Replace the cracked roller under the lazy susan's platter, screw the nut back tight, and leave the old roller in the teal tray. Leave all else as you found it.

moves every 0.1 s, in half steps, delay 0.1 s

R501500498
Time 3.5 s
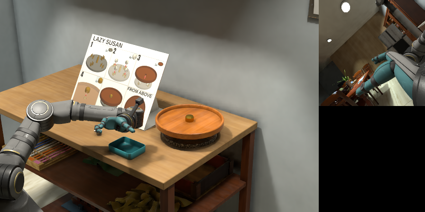C525 R466685606530487405406478473081t513490603i518589604m503589605e399694648

R501496498
R501488498e500490500
R500476500e500476500
R500464500e500462500
R500452500e500454500
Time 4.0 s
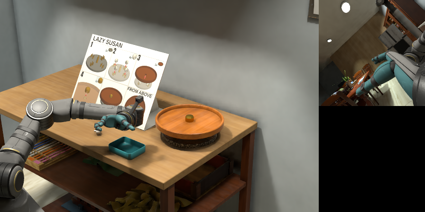C525 R466682606530487405406478473081t513490603i518589604m503589605e399692648

R501440498e501448498
R501438498e501446498
R501442498e500448500
R501448498e500448500
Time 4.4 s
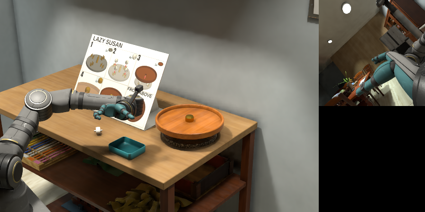C525 R466672606530487405406478474081t513490603i518589604m503589605e399683648

R501450498e500448500
R501448498e500448500
R501450498e500450500
R500452500e500452500
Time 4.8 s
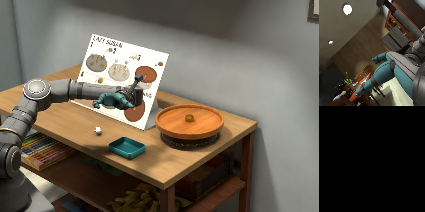C525 R466662606530487405406478473081t513490603i518589604m503589605e399672648

R502454501e500454500
R502452501e500452500
R501448498e500450500
R501450498e500450500
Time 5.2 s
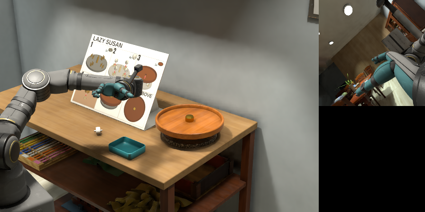C525 R466655606530487405406478473081t513490603i518589604m503589605e399666648

R501452498e500450500
R501450498e500450500
R501450498e500450500
R501450498e500450500
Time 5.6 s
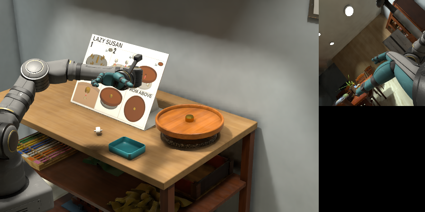C525 R466646606530487405406478473081t513490603i518589604m503589605e399657648

R501450498e500450500
R501452498e500450500
R501458498e499454502
R500468500e501460503
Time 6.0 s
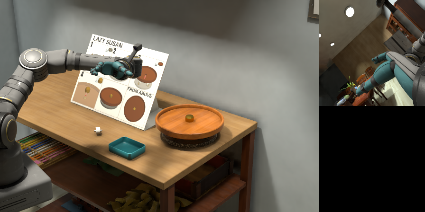C525 R466637606530487405406478473081t513490603i518589604m503589605e399646648

hold
hold
R503498499
hold
R501496498
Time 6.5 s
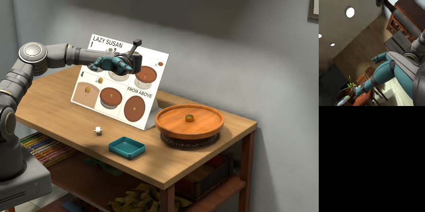C525 R466635606530487405406478473081t513490603i518589604m503589605e399643648

hold
hold
B502497502
B508489507
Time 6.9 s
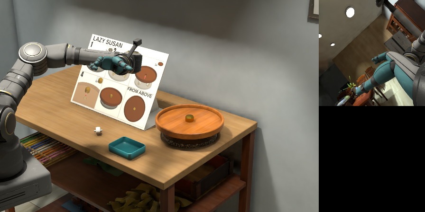C525 R466635606530487405406478473081t513490603i518589604m503589605e399643648

B516479513
B524469518
B531462523
B536455528
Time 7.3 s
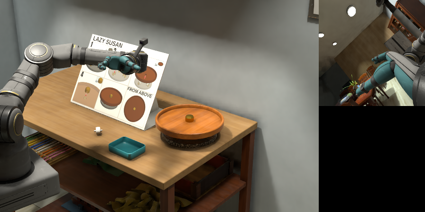C525 R474635606533487406407478470081t513490603i518589604m503589605e406643646

B540450531
B542447533
B543447533
B542448532
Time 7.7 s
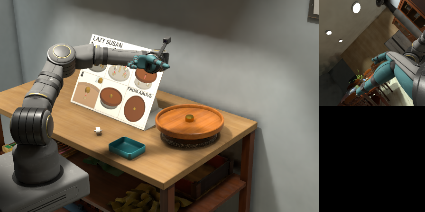C525 R499635609542487410410478462081t513490603i518589604m503589605e430643643

B539451530
B535457527
B529464522
B522473517
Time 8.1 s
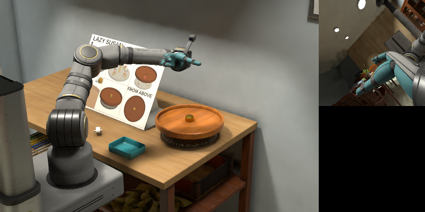C525 R521635614549487414414478454081t513490603i518589604m503589605e448643642

B513482511
B506492505
hold
hold
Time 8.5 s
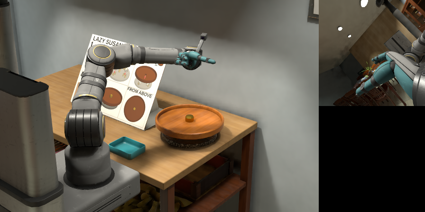C525 R528635616551487415415478452081t513490603i518589604m503589605e452643641

hold
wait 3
Ri501500500m501500500
Ri502500500
Rm502500500
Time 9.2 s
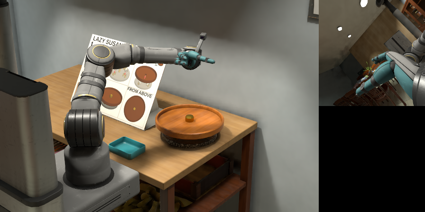C525 R527635616551487415415478452081t513490603i519589604m504589605e452643642

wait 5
R499496501
R496488507503496500500
R490474513508490500500
R484458520514484500500
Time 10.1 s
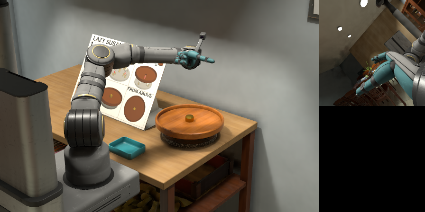C525 R527634617552487415415478452081t513490603i520589604m505589605e452643641

R474442525520478499500
R465428528524472501500
R460416525528466502500
R457408520533462503500
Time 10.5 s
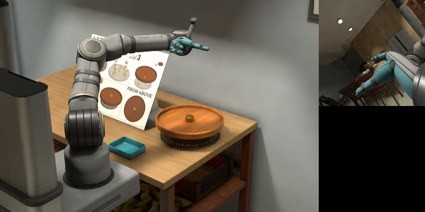C525 R523626621562496421422484440081t513490603i520589604m505589605e445636638

R459404511536458506500e448422424
R465404500539456512500e458420408
R474408487539452517500e471420393
R488416475540450521500e487426383
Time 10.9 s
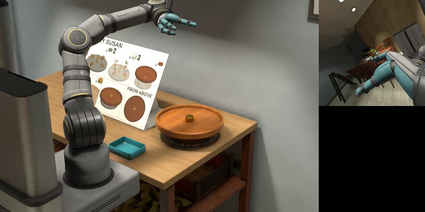C525 R516610625579513440440497420081t513490603i520589604m505589605e435623626

R508432469539448526500e508432378
R530452468536448531500e533440380
R556480476532446539500e560452386
R579508489527446544500e585466398
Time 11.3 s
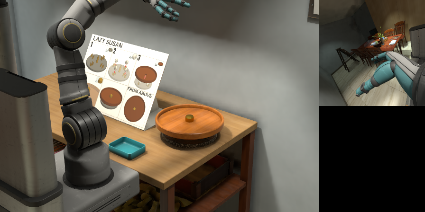C525 R516598621589537473467511406081t513490603i520589604m505589605e435611605

R595540510521446547500e607482419
R604572538514446552500e621498444
R605602566507446554500e631514472
R596630596499444554500e633528502
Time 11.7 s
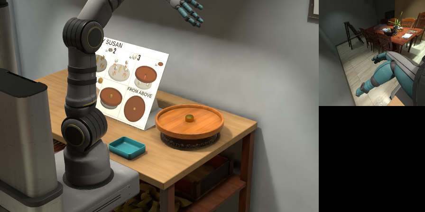C525 R532605624575565511497520402081t513490603i520589604m505589605e458607588

R580652619492444553500e625544527
R554670636486446550500e613556552
R528682645480448547500e596564571
R502688647476448543500e576570585
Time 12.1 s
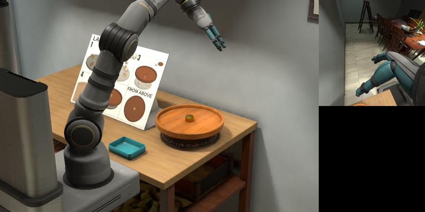C525 R544629641548584526519518404081t513490603i520589604m505589605e475613592

R479688639473450538500e557574592
R459680629470452532500e538576591
R445670613470456526500e522572587
R438654595471460522500e509568580
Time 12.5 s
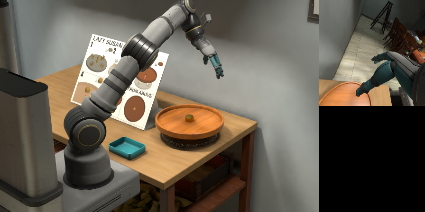C525 R541662666519596521544511411081t513490603i520589604m505589605e486626608

R436636577475466518500e499562571
R441612560478470515500e495556558
R450590544482476510500e492544547
R461566529487482507500
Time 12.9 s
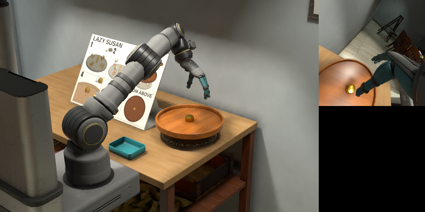C525 R530687680504600506562503421081t513490603i520589604m505589605e487638621

R476542516493490504500
R487520507
R496504502499498501500
hold
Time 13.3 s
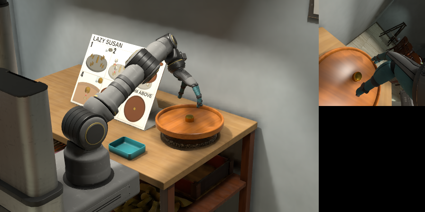C525 R524697684500600500568500427081t513490603i520589604m505589605e486642626

R501498499
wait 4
R501498499
hold
hold
R503520497500508500500t500504501i500492501m500495500
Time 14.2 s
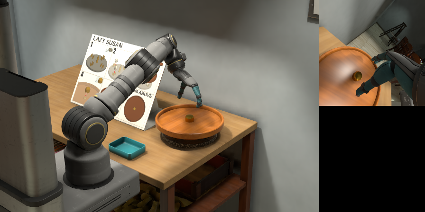C525 R524697684500600500568500427081t513490603i520589604m505589605e486642626

R501544496500516500500t500510501i500490501m500489500
R501564496500520500500t500511501i500486501m500488500
R501568496500518500500t500513500i500488500m500488500
R500564497500512500500t500511500i500489500m500488500
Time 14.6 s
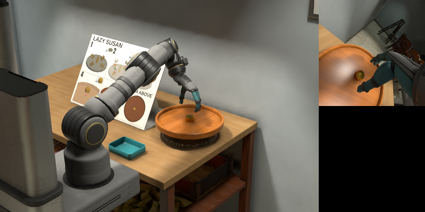C525 R524704684500600500562500421066t513499605i520577606m505579605e487647628

R500554497i500501500m500492500
R499536499t501515499i500493499m500492499
R501518499501502499500t500502500i500498500m500498500
Rt500502500i500496500m500498500
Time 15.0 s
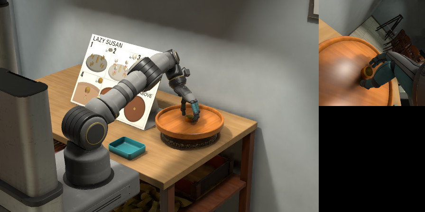C525 R524712683500600500559500419048t513510605i520572606m505569605e488650629

Rt500513498i500494500m500493499
Rt499500500i500499500m500499500
R500500500
Rt500493501
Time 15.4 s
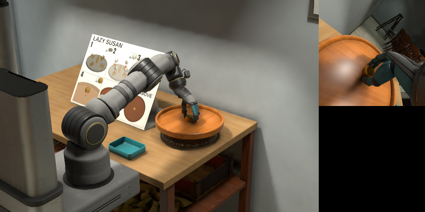C525 R524713683500600500558500418033t513518604i520565605m505564604e488650629

Rt500498500i500499500m500499500
R500498497
Rt500503500i500497500
Rt500505500i500495500m500495500
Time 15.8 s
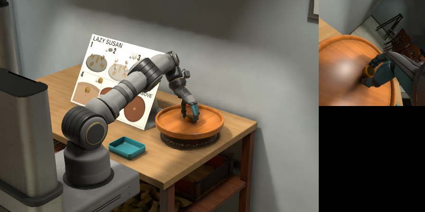C525 R524713683500600500558500418039t513513604i520565605m505565605e488650629

Rt500505500i500495500
Rt500505500i500495500m500496500
Rt500504500i500495500m500496500
Rt500504500i500495500m500496500
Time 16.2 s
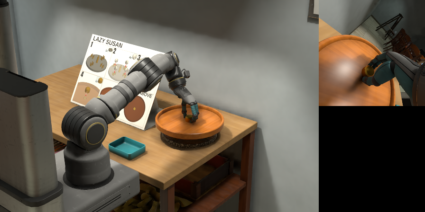C525 R524713683500600500558500418030t513518605i520560605m505560605e488650629

Rt500499500i500499500m500496500
R500500500500498500500m500496501
R500500500500494500500t500507499i500495499m500498500
R500500500500490500500t502520495i499489497m500493497
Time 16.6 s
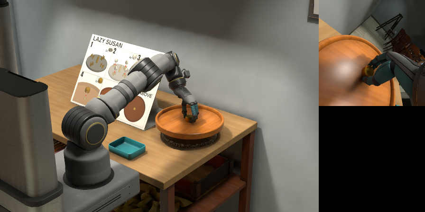C525 R524713683500600500558500419028t513517605i520559606m505557605e488650629

R499500499500484500500t503528490i498484495m499488494
R500498500500474500500t502525492i498486496m499489495
R500498500500462500500i498485496
R500498500500450500500
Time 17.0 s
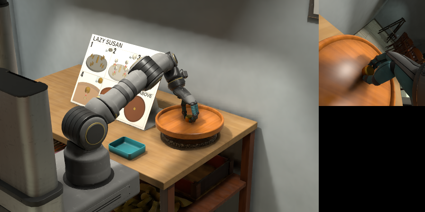C525 R524713683501600500565500424024t514521604i520558605m504556605e488648627

R500498500500438500500t500527490i498483495m501488495
R501498501501428501500t498530488i498481494m501487495
R503498503501422501500t499533486i497479493m501487494
R503498506501418501500t499532486
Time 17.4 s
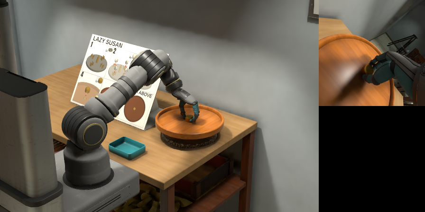C525 R524713682500600500586499450022t516522604i520559606m504554604e490641620

R502498507500422500500t498532486
R502498507500444500500
R499498507500470500500
hold
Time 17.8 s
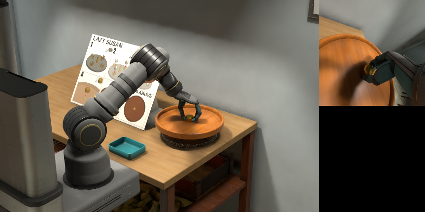C525 R524713682501600500600499491022t512522604i519559606m504555605e491634612

hold
hold
R502498504t503516495i499489497m500492497
R503498506t501500500i499500500m500499500
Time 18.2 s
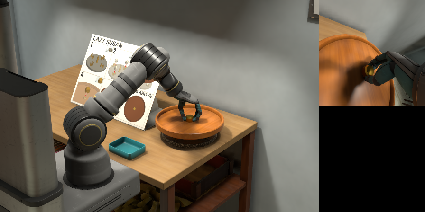C525 R524713683501600499600499495022t509523604i520559606m505556605e491633611

R506498505t501499500i500501500m500501500
R510498504t501499500i500502500m500502500
R514498502t501500500i500503500m500503500
R518500501t501499500i500503500m500503500
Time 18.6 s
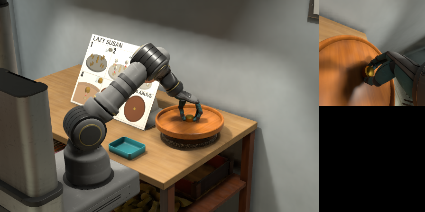C525 R525713683500600500600500496027t508519604i519560606m504558605e491633611

R520500499t503494500i500508500m500508500
R523498496t506489499i500512499m501513500
R525498485t508485499i500515499m501517500
R528498477t508487499i500510499m501511500
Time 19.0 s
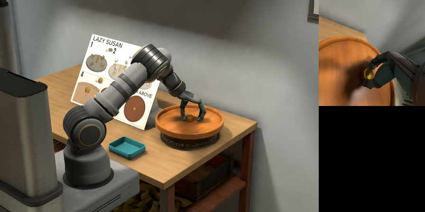C525 R527713683500600500600500496045t508509604i520567606m505565605e492634611

R532498475t507491500i500505500m500506500
R535500481t504496500
R537500493t501501500
R540500504t500505501
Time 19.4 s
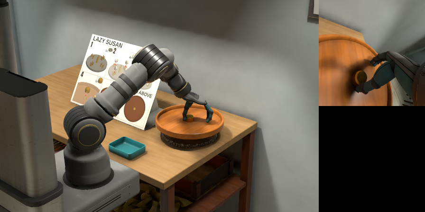C525 R533713679500600500600500496072t516492603i520577605m505576605e493633608

R536498517t501509501
R528500529t506510501
R510500536t509509501
R494502538t513506501
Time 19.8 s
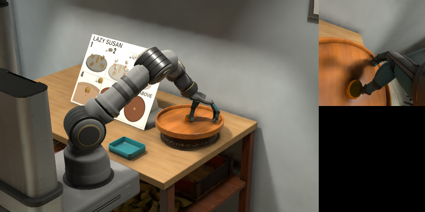C525 R538713681500600499600500496066t505499603i520577605m505576605e495636609

R478502535t514502501
R470502524t512497501
R465502511t507494500
R465502497t502492500
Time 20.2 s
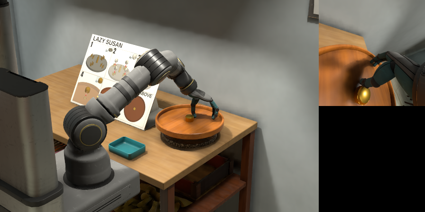C525 R536713686500600500600500496055t518510604i520577605m505576605e494638613

R471498484t498493500
R481498474t495496500
R493498469t493497500
R506500467t491500500
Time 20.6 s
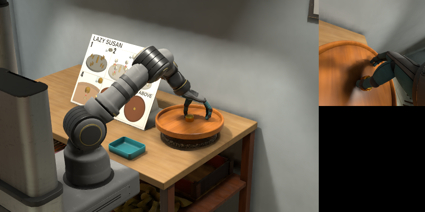C525 R531713685500600500600500495063t521501604i520577605m505576605e493635612

R520500470t491502500
R530498476t491505500e512500478
R538498489t493508500
R540498502t497509501
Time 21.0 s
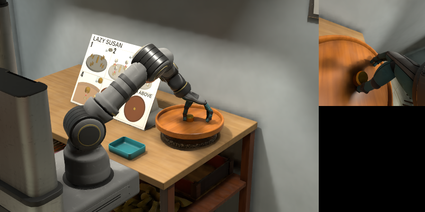C525 R533713680500600500600500496068t509496604i520577605m505576605e494634608

R532500519t501508501
R521500528t504506501
R507500534t505504501
R494500533t507500501
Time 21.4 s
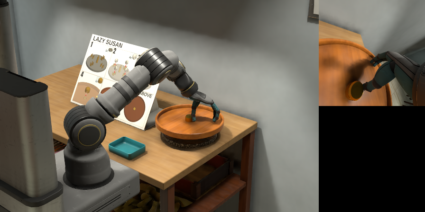C525 R538713681500600500600500496059t506505604i520577605m505576605e495636609

R481500529t508498501
R472500521t509494500
R465502511t508491500
R465502497t505487499
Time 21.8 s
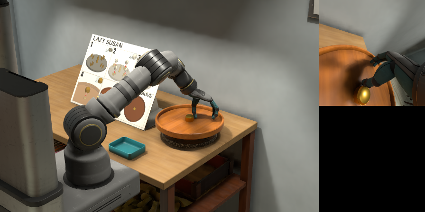C525 R537713686500600500600500496052t512513605i520577605m505576605e494638613

R468502484t500486499
R478500471t496487498
R491498466t493490499
R503498465t492495499
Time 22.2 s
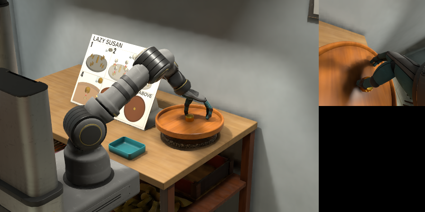C525 R531713685500600500600500495064t520500604i520577605m505576605e493636612

R518498473t492500500
R528500479t494503500
R534500491t496505500
R537500502t498507500
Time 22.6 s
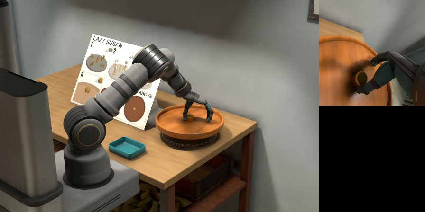C525 R532713680500600500600500496070t512494603i520577605m505576605e493633608

R532498516t502508501
R522498529t505507501
R508500535t507505501
R495500537t509503501
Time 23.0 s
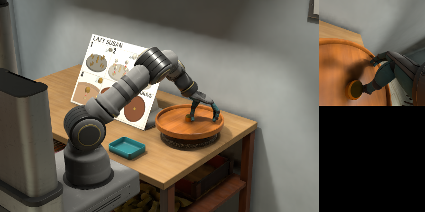C525 R538713682500600499600500496061t505503603i520577605m505576605e495637610

R481502532t511499501
R471502522t510495501
R464502510t508492501
R463502498t504489500
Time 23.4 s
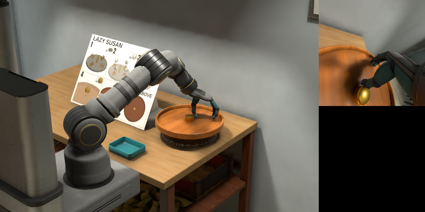C525 R537712686500600500600500496053t514511604i520577605m505576605e494638613

R468500484t500488499
R478500474t496489499
R492500468t493492499
R505498466t492496499
